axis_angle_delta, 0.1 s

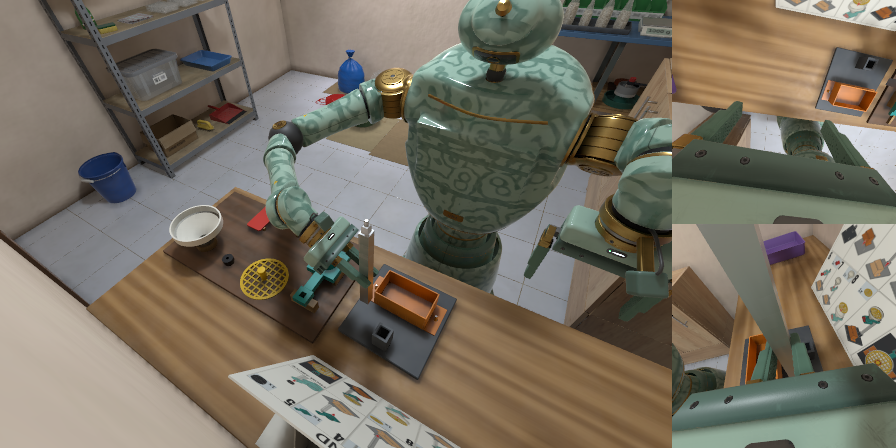R 559 -37 178, -4 88 -47, 100 4 -1, 20. L 481 264 301, 0 0 -100, 0 -100 0, 110. Base. Camera 869 160 719, -52 -45 -72, -60 80 -7

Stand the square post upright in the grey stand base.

right position: 1.8 3.6 -0.6; rotation: 0.55 -0.84 -0.05 0.5; gripper: 1.2
left position: 0.0 0.0 0.0
base: 0.0 0.0 0.0
